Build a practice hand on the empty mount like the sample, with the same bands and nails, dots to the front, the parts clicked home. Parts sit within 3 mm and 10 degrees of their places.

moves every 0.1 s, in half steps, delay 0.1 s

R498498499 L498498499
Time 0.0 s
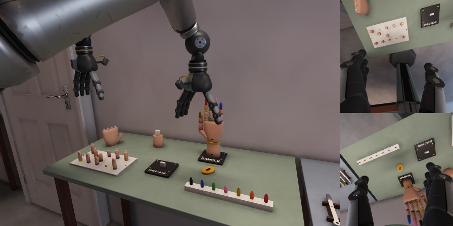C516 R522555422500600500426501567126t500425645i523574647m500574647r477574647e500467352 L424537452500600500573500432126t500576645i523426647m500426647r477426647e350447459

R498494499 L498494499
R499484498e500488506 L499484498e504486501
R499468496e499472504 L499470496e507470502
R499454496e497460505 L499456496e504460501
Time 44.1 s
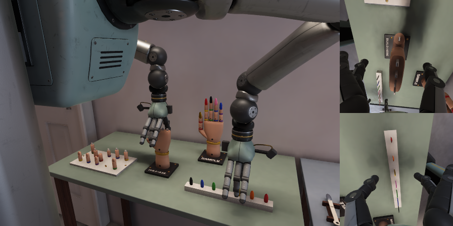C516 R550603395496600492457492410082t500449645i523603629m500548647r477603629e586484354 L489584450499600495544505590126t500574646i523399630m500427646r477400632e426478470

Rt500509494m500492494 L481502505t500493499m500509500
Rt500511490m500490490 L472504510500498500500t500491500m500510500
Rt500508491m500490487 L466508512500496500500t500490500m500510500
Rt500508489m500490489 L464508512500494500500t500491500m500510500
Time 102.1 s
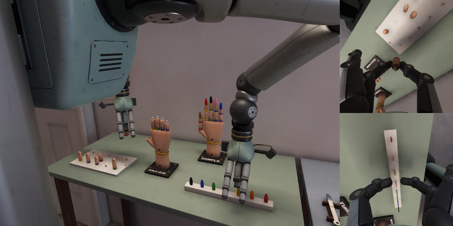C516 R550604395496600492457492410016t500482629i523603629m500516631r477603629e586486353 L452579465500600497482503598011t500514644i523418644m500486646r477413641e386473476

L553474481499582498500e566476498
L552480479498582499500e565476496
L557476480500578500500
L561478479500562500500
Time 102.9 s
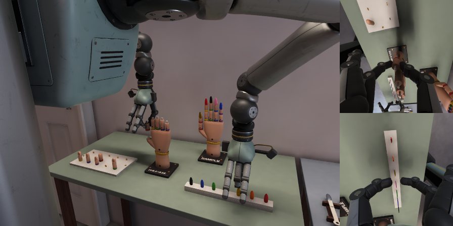C516 R550603395496600492457492410016t500482629i523603629m500516631r477603629e586485354 L476573456498600497567503575011t500514644i523418644m500486646r477413641e414466473

hold
hold
hold
hold
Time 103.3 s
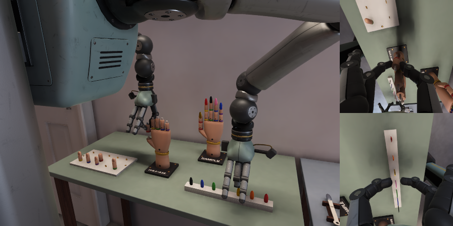C516 R550603396496600492457492410016t500482629i523603629m500516631r477603629e586484354 L476573456498600497567503575011t500514644i523418644m500486646r477413641e414466473

hold
hold
L496500501
hold
L496498499t500467480m500550458
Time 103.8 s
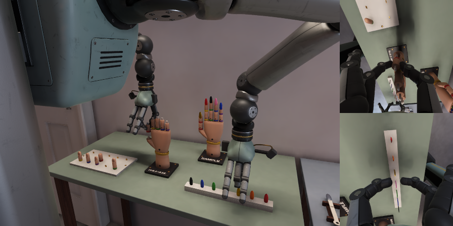C516 R550603395496600492457492410016t500482629i523603629m500516631r477603629e586484353 L476573457498600497566503575011t500514644i523418644m500486646r477413641e414466473

hold
hold
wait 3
L498504501499500502500
L498512501497502503500
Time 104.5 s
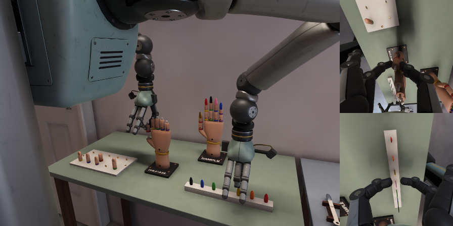C516 R550603395496600492457492410016t500482629i523603629m500516631r477603629e586484353 L476573457498600497566503575011t500514644i523418644m500486646r477413641e414466473

L499520498497502503500
L499524498497502503500
L498520499
L496514501
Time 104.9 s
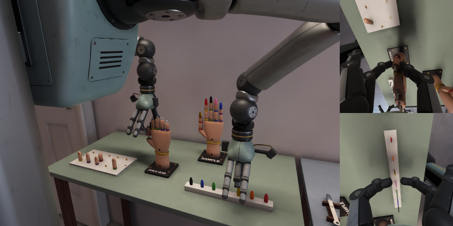C516 R550603395496600492457492410016t500482629i523603629m500516631r477603629e586484354 L476577457496600495567507574011t500514644i523418644m500486646r477413641e416469473

L496508499
hold
hold
hold
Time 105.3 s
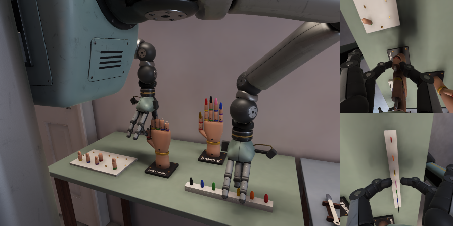C516 R550603395496600492457492410016t500482629i523603629m500516631r477603629e586484354 L476579457495600495567507574011t500514644i523418644m500486646r477413641e416470473

L498502499
L498508499
L498516499
L498518499
L496522499
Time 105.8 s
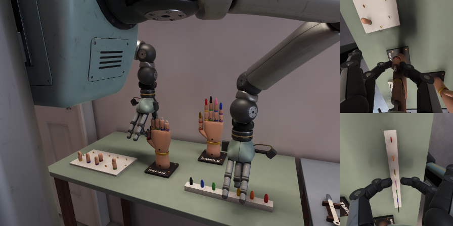C516 R550603395496600493457492410016t500482629i523603629m500516631r477603629e586484354 L476581457495600495567507574011t500514643i523418644m500486646r477413641e417471473

L496526499t500467479m500550460
hold
hold
hold
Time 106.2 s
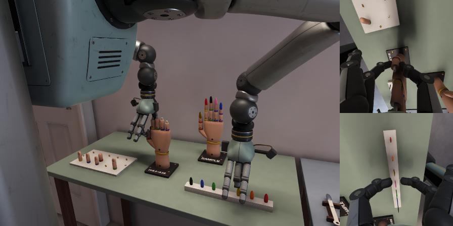C516 R550603395496600493457492410016t500482629i523603629m500516631r477603629e586485354 L476581457496600495567507574011t500513642i523418644m500485646r477413641e417472473

hold
L495512497
L495504497
L495498497
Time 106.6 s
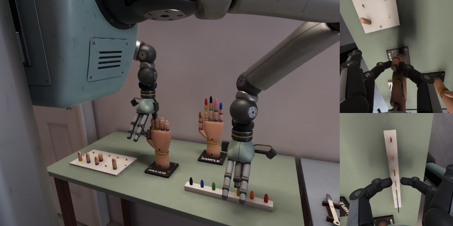C516 R550604395496600492457492410016t500482629i523603629m500516631r477603629e586485354 L476581457495600494567507574011t500513642i523418644m500485646r477413641e417472473

L497494497
L497494497
hold
hold
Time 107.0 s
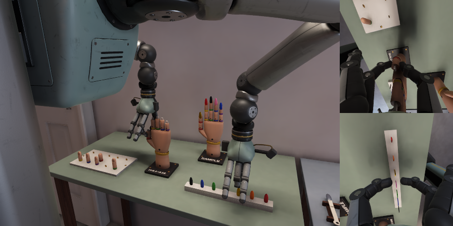C516 R550603396496600492457492410016t500482629i523603629m500516631r477603629e586485353 L476581457495600495567507574011t500514643i523418644m500485646r477413641e417471473

Lt500474486m500542474
Lt500491496m500516494
Lt500501500m500501500r500499500
Lm500500499
Lm500500499
hold
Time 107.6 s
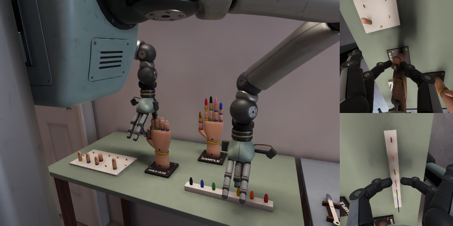C516 R550603395496600492457492410016t500482629i523603629m500516631r477603629e586484353 L476580457495600495567507574016t500516644i523418644m500483646r477413641e417471473

Lm500502500r500501501
L496494499t500500499m500499500r500500501
L492476500t500504500i500496498m500495500r500498499
L482458503500502500500t500507500i500489493m500494499r500493495e487468499
L450458508500518500500t500508501i500486490m500496500r500494496
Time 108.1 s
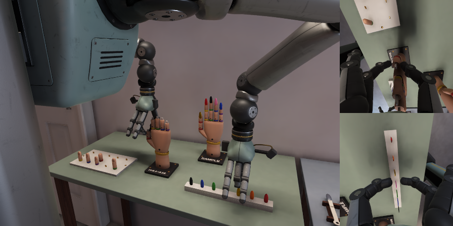C516 R550603395496600492457492410016t500482629i523603629m500516631r477603629e586484353 L475577457495600495568507573021t500518644i523415643m500480647r477412641e416470473

L421472514502538499500t500505501i500487491r500490492
L409496515501560498500t500502501i500490492r500494495
L413516514499574498500i500493495r500495496
L417530515499578498500r500495496
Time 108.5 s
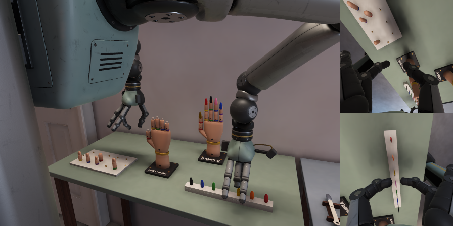C516 R550603395496600492457492410016t500482629i523603629m500516631r477603629e586485353 L459573460495600497589506546029t500524645i523401632m500477646r477406636e403463475

L421536516501578498500i500498498r500496496e433520504
L423540513501580496500r500496497e413544501
L422542511499578496500i500498498r500496497e410546496
L422544511499578496500i500496497r500493494e412548489
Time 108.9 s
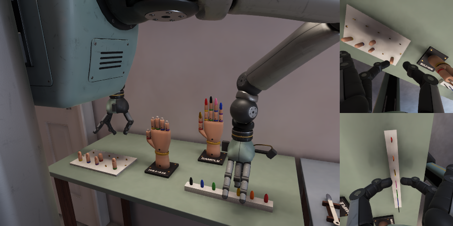C516 R550604395496600492457491410016t500482629i523603629m500516631r477603629e586485353 L440583464497600500598503481029t500524645i523400632m500477647r477402633e382470475

L425544513499580496500r500496496e419540485
L425548513499580498500i500498498r500498498e419542479
L429548513499574498500r500499499
L438542509499550498500
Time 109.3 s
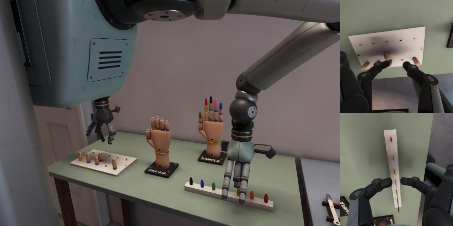C516 R550603395496600492457492410016t500482629i523603629m500516631r477603629e586485353 L424594468500600500571500430029t500524645i523397629m500477647r477398630e364478471

L454532506499526498500e460522482
L474516503
L492504500
hold
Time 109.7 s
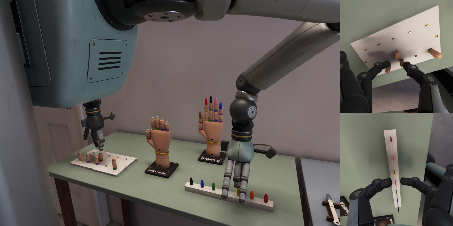C516 R550603396496600492457492410016t500482629i523603629m500516631r477603629e586485353 L417598469501600500563499422029t500524645i523397629m500477647r477397629e358481468

hold
hold
L499498498500502500500
hold
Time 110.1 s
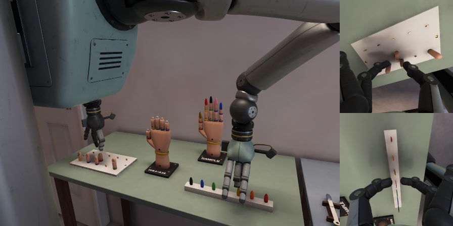C516 R550603396496600492457492410016t500482629i523603629m500516631r477603629e586485353 L418598469500600500562500422029t500524645i523397629m500477647r477397629e358481468

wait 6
L499500498
hold
hold
L499498498
hold
hold
hold
hold
L499508498500488500500
